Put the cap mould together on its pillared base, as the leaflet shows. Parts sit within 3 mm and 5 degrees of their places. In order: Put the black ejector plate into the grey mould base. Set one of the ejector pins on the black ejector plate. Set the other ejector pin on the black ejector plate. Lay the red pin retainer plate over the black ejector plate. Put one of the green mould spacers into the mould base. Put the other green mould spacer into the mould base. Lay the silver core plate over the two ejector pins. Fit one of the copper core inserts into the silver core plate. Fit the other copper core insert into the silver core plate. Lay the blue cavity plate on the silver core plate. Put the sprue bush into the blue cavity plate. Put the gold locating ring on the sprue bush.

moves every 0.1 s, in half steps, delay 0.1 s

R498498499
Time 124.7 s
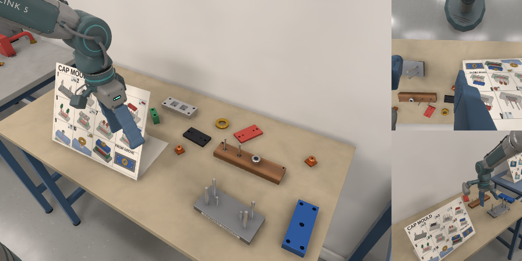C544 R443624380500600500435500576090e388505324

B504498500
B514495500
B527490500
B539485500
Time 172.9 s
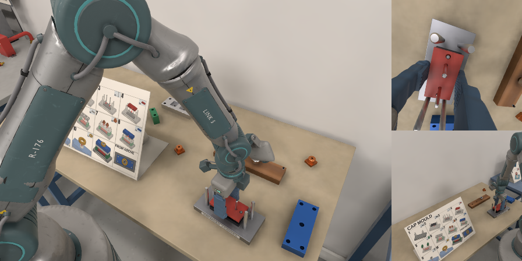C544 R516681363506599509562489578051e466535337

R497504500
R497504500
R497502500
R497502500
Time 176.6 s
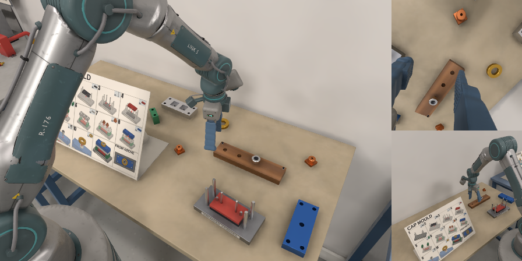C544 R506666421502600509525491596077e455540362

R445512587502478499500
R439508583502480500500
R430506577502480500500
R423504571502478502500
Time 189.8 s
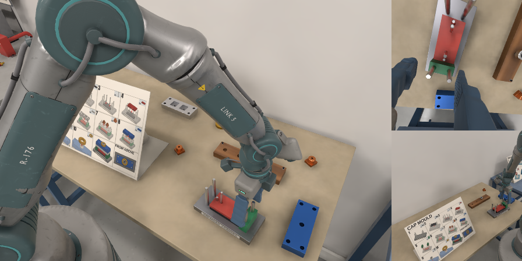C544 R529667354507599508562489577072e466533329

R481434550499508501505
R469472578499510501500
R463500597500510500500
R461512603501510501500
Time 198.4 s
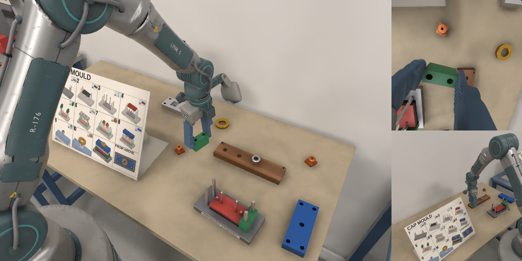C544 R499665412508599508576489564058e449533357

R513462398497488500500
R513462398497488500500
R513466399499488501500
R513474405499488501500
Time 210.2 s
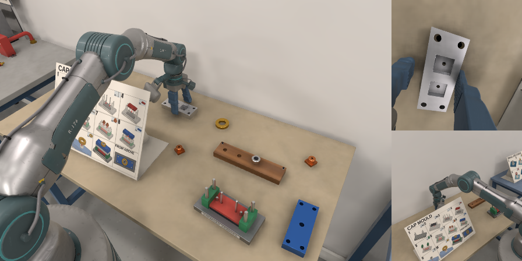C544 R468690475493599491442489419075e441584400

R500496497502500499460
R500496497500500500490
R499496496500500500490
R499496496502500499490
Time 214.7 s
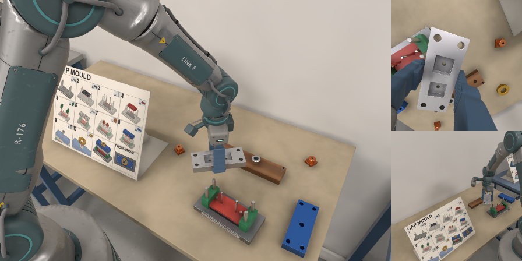C544 R505660389499599511494489599058e452528343

R519482450498538500500
R519484450498538500500
R520484450500538498500
R519486450500538498500
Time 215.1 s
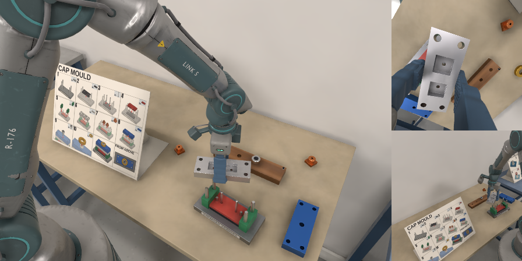C544 R510657378502599511522489597058e451525337

R519490449498538501500
R519498451498538501500
R518508455497536499500
R513522467497532499500
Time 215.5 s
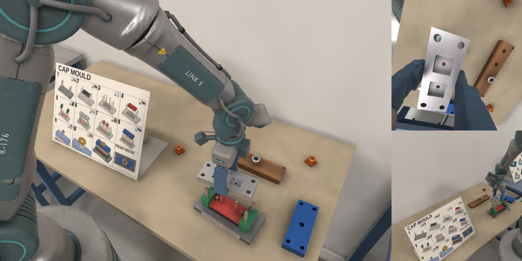C544 R515657367505599510549489586058e452524332

R505528479497526499500
R499518493499514498500
R496502498500504500500
hold
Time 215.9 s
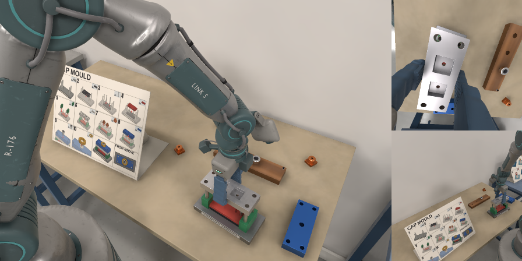C544 R517662363507599509562489577058e455526332

hold
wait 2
R496496501
hold
R496496501497500500500
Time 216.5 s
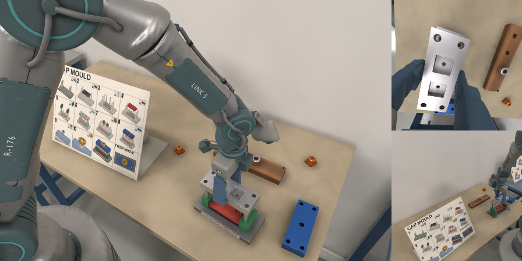C544 R516662363506599509562489578058e455526332

hold
hold
R497494500
hold
R501498499
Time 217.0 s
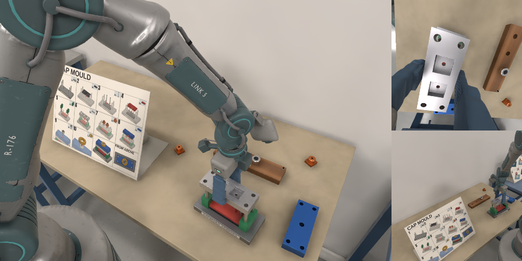C544 R516662364507599508562490578058e455526332

R501500499
R500502500
R497500500
R497500500
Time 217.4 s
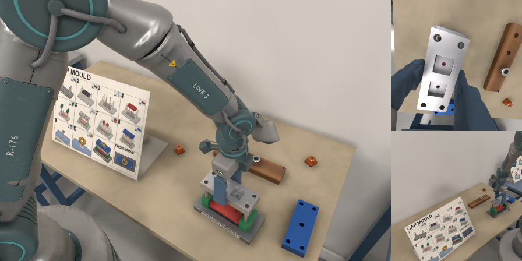C544 R517664364507599508562490578058e456527332

R496502498
R497502500
R497502500
R497502500
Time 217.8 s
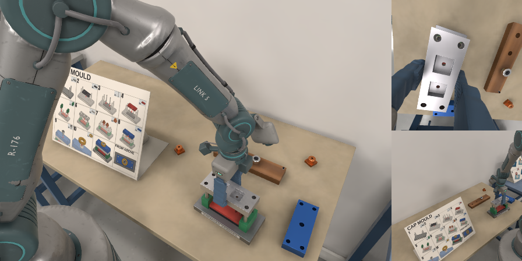C544 R517665364507599508562490578058e457527333

R497502500
R497502500
R497502500
R497502500
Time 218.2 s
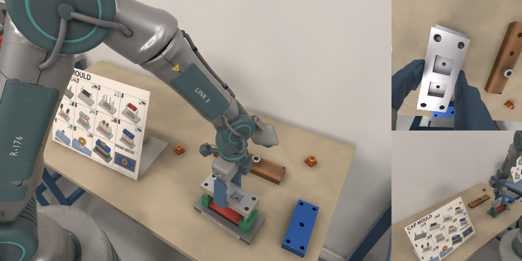C544 R517666364506599508562490578058e458528333

R497502500
R497504500
R497506500
R497506500
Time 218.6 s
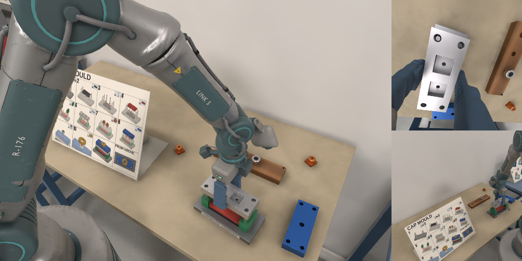C544 R517668364507599508562490578058e459529334

R497506500
R497506500
R497506500
R497506500
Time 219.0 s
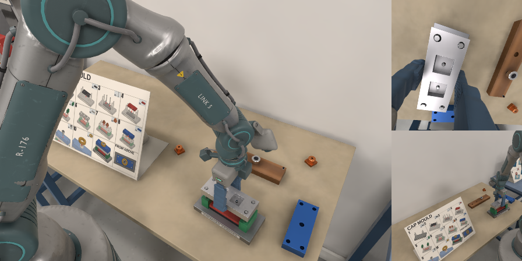C544 R517671364507599508562490578058e460530334

R497506500
R497506500
R497506500
R497506500
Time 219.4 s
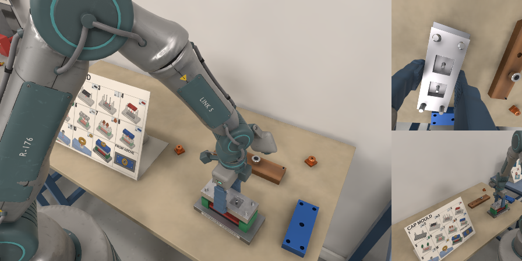C544 R517673364507599508562490578058e462531335

R497506500
R497504500
R497502500
hold
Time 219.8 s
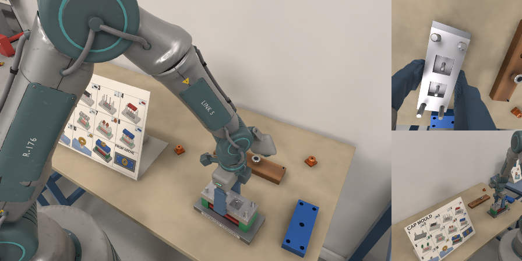C544 R517675364507599508562490578058e463532336

hold
R497500500500500500513
hold
hold
hold
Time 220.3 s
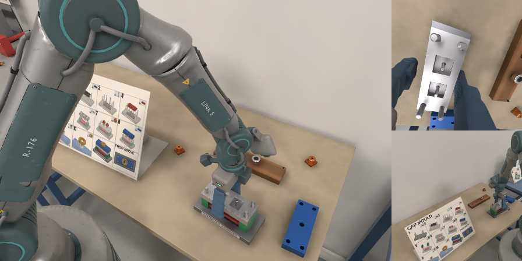C544 R517676364507599508562490578072e463533336

hold
R499496501
R500486503
R499466501
R497440500
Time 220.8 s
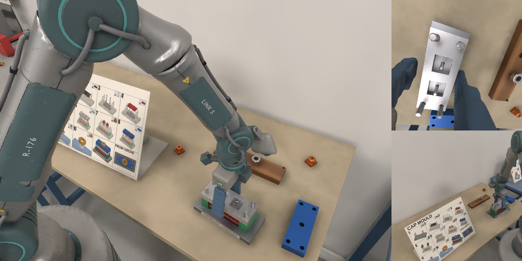C544 R517674364507599508562490578071e463532336

R497416503501498499500
R488420516503490500500
R468452542504476502500
R454488563504466502500
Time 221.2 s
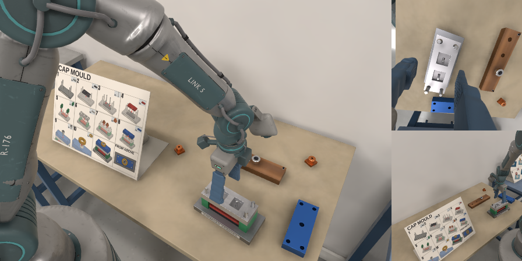C544 R515658366506599510558488581072e453525332

R449508571505464504500
R448514570507464503468
R447516569506462503500
R445518569506462504500
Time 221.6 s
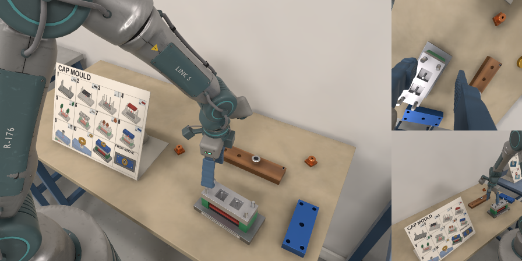C544 R504660382502599514534486593071e450525337

R446518569506464504500
R447518570506464504500
R447518569507464504500
R447518568507464505500
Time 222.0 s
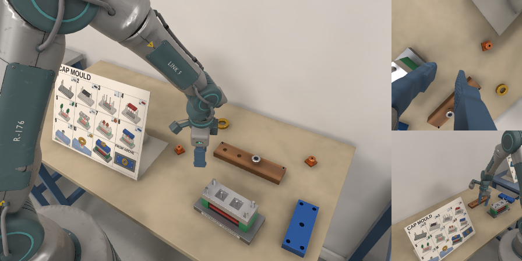C544 R493665397495598517507484598040e450528346

R446518569505464505500
R447518569504464506500
R447520567506464508500
R448520566505464506500
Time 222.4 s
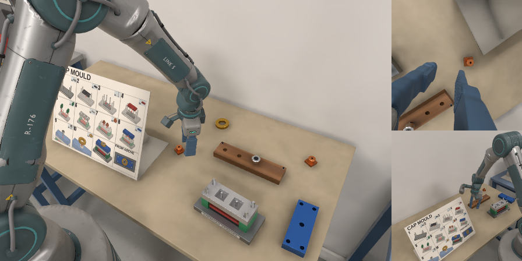C544 R482669413486598517481481596040e449532355

R448526565503464507500
R456530554503468507500
R472536533503476505500
R486530514503484503500
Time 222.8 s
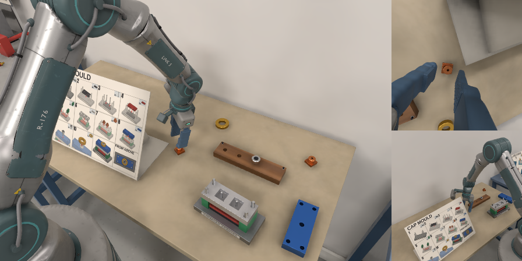C544 R472675426478597514458478588039e448539366

R494514504
hold
hold
hold
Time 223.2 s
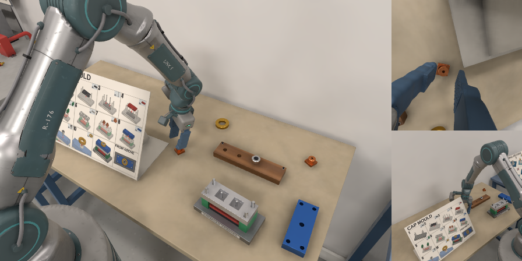C544 R470679427476596513454477586040e450543369

hold
hold
R502498496
R502498494
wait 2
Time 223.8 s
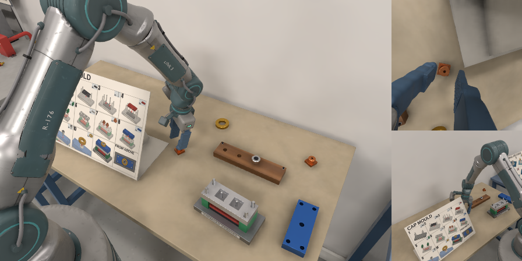C544 R471679427476596514454477586040e450543369

hold
R500506494500502500500
R501518492500506500500
R501530492
R500534496500504500500
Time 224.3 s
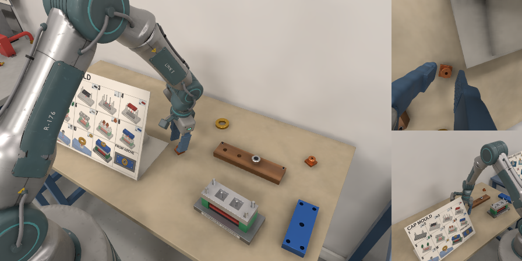C544 R471682426477596514457477587040e451544370

R499528497
R499518497
R500508496
R502502494
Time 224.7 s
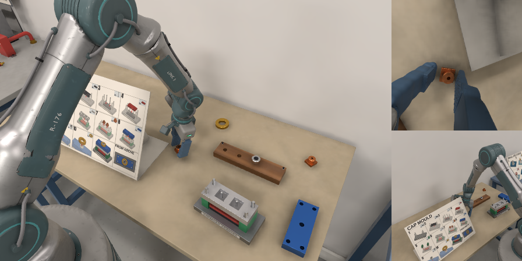C544 R471688425477596514458477588040e453547372

R502500494
hold
hold
R499498497500500500461
hold
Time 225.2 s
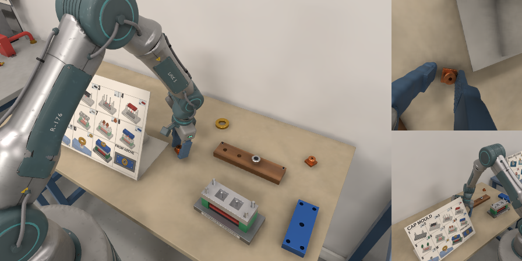C544 R472688425477596514458477588040e453548372

hold
hold
hold
hold
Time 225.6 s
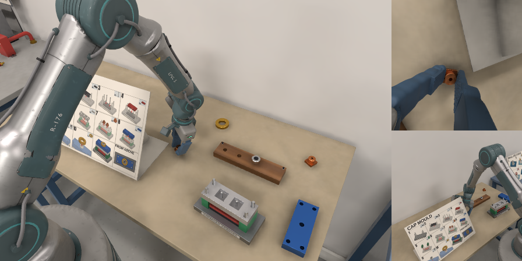C544 R471688425477596514458477588022e453548372

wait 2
R499486497
R501474498503502499500
R503450497503508499500
R508428496500516500500
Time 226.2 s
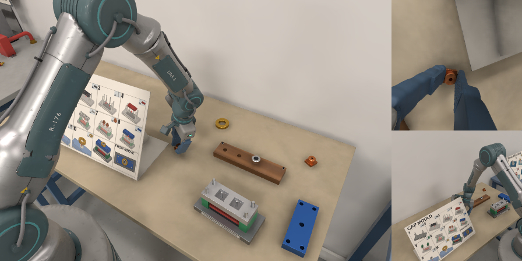C544 R472686425477596515458476588022e453546371

R521410495499520502500
R535404490500524500500
R556410484500524500500
R572422480500524500500
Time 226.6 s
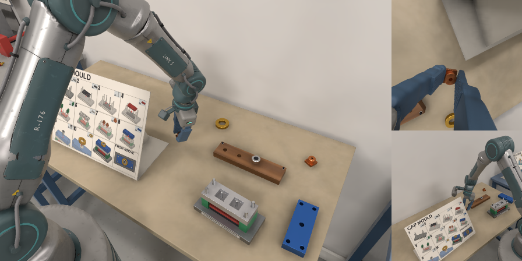C544 R476668424480596519472476593022e448536362

R587440478500524502500
R593456474500526500500
R600472473500526500500
R602482472500524498500
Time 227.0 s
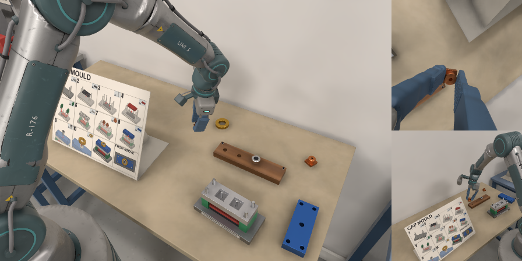C544 R494655419483596522490476597022e452533354

R603492470500524498500
R602498468500526498500
R600500463500526498500
R598500456500524498500
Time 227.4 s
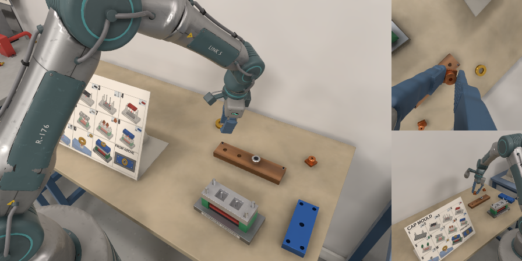C544 R517653413487596525509476597022e461537350

R590500443500524498500
R576500429499526498500
R545500412499526498500
R512500401499526498500
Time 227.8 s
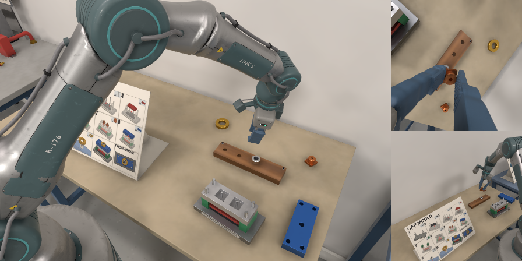C544 R537654401492596527527476593022e470542344

R477498399499524498500
R451498404497524499500
R438498411498524501500
R434500414498524501500
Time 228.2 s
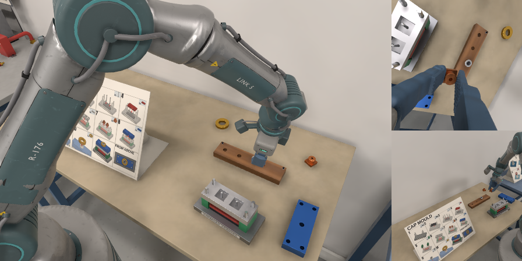C544 R535654379498596528544476587022e466534333

R435504414498524501500
R439510421498524501500
R454520442498518501500
R471526466497510500500
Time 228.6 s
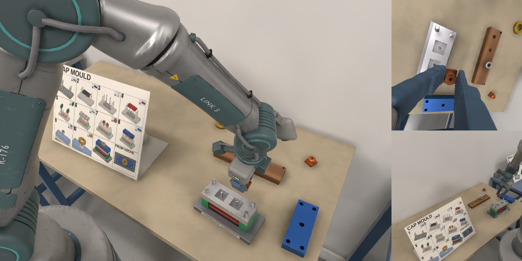C544 R522656361503596528559475577022e456525324

R487518487497506500500
R494504497499502501500
hold
hold
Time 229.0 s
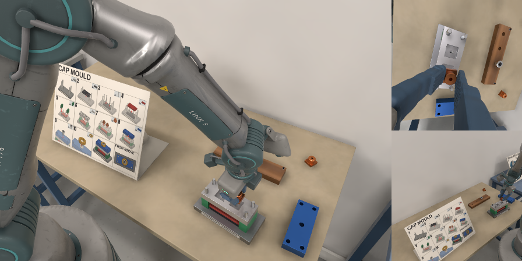C544 R519660356504596527564476573022e456525323

hold
hold
R496498501
R494498503
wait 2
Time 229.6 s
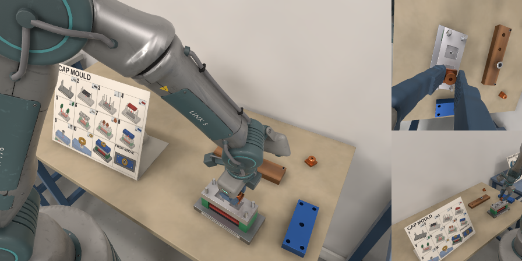C544 R518660356504596527563477574022e456525323

hold
R497498500
R499502501
R497506503
R497508503
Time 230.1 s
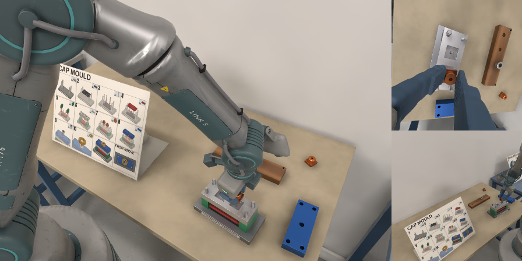C544 R518661357504596527563477574022e457525323

R497506500
R497506500
R497506500
R497504500
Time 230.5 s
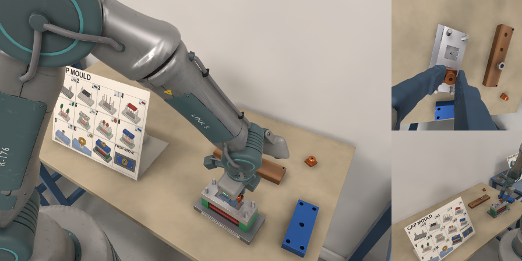C544 R518663357504596527563476574022e458526324

R497502500
R497504500
R497506500
R497506500
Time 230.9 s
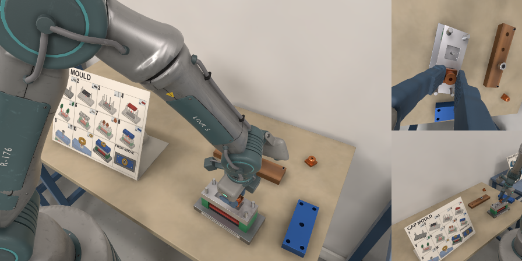C544 R518665357504596527563476574022e459527324

R497508500
R497508500
R497506500
R497504500
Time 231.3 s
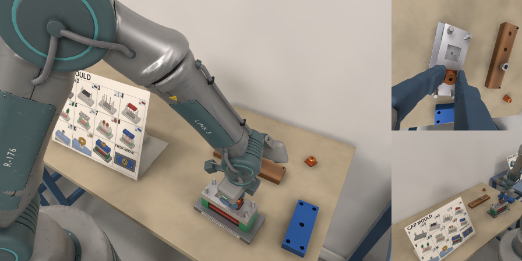C544 R518667357504596527563476574022e461528324

R497504500
R497504500
R496506499
R494508500
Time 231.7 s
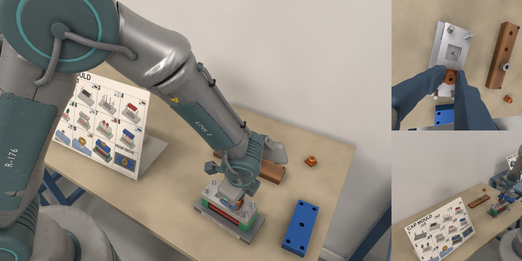C544 R518668357504596528563476574022e462529324

R497498500500500500500
hold
hold
hold
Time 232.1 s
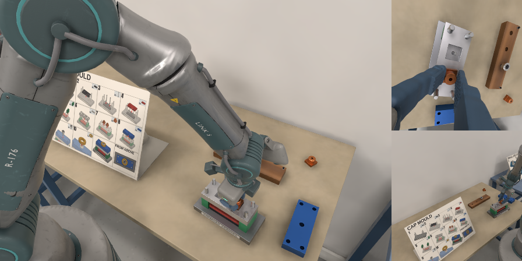C544 R518668357504596527563476574022e462529324

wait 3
R496496501499502496500
R496496501497504492500
R496494502497504492500
hold
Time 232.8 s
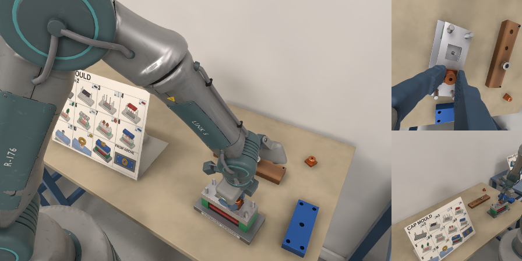C544 R518668357508596526564475573022e460528325

R497496500
R497500500
R497504500
R497506500
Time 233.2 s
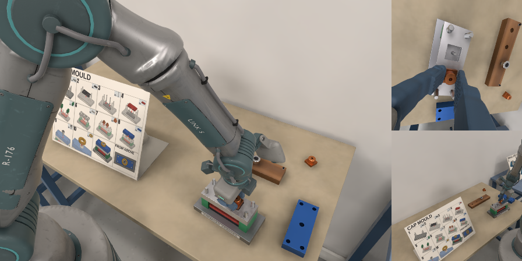C544 R518668357509596526564474572022e460527325

R497508500
R494510500
R497498500
hold
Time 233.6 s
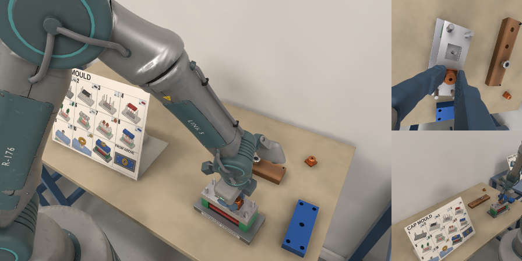C544 R519668357510596526564474572022e460528325

hold
hold
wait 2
R496498502
R494496500
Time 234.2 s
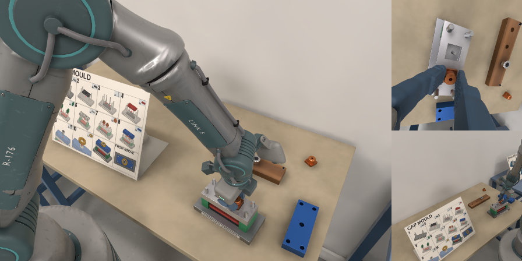C544 R519668357509596526564474572022e460528325

hold
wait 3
R496498502
R496500502
R496502502
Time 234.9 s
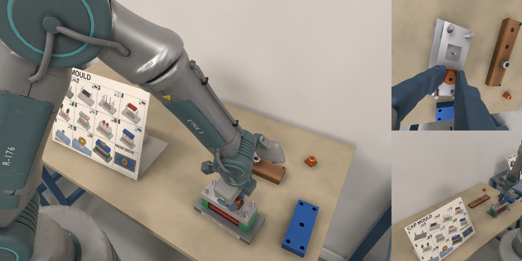C544 R518668357510596526564474572022e460527325

R497504500
hold
R496502502
hold
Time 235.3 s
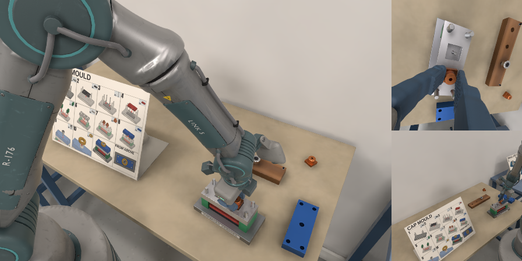C544 R519668357509596526564474572022e460528325

hold
R497502500
hold
hold
R496500502
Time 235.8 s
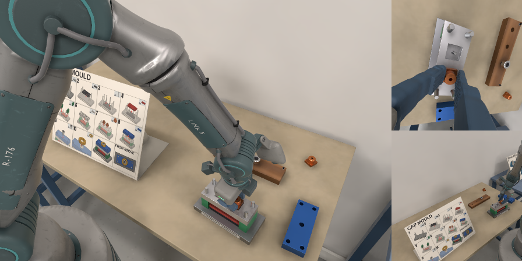C544 R519668357509596526564474572022e460528325

R496502502
R494502500
hold
R497502500
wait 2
